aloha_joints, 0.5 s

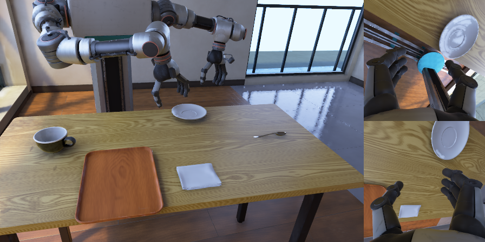R joints 78 -1 -73 63 -97 89 138, 546 136 906, -9 27 -96, -22 93 28, 83, tips 0 -56 145, 23 45 146, 0 45 146, -23 45 146. L joints -32 75 32 126 -93 87 -45, 348 403 874, 9 -19 -98, 29 -94 20, 84, tips 0 56 146, 23 -46 147, 0 -46 147, -23 -46 147. Torso joints 624. Base. Camera 1395 -170 1286, -82 34 -47, 36 93 4
[-0.558, 1.312, 0.563, 2.192, -1.628, 1.525, -0.791, 0.66, 0.000, 0.056, 0.146, 0.023, -0.046, 0.147, 0.000, -0.046, 0.147, -0.023, -0.046, 0.147, 1.357, -0.015, -1.267, 1.097, -1.689, 1.545, 2.407, 0.66, 0.000, -0.056, 0.145, 0.023, 0.045, 0.146, 0.000, 0.045, 0.146, -0.023, 0.045, 0.146, 0.624, 0.000, 0.000, 0.000]

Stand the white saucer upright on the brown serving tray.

[-0.441, 1.275, 0.255, 2.196, -1.722, 1.231, -0.545, 0.37, 0.000, 0.038, 0.145, 0.023, -0.023, 0.147, 0.000, -0.023, 0.147, -0.023, -0.023, 0.147, 1.132, 0.012, -1.277, 1.215, -1.684, 1.346, 2.250, 0.36, 0.000, -0.038, 0.145, 0.023, 0.023, 0.147, 0.000, 0.023, 0.147, -0.023, 0.023, 0.147, 0.624, 0.000, 0.000, 0.000]
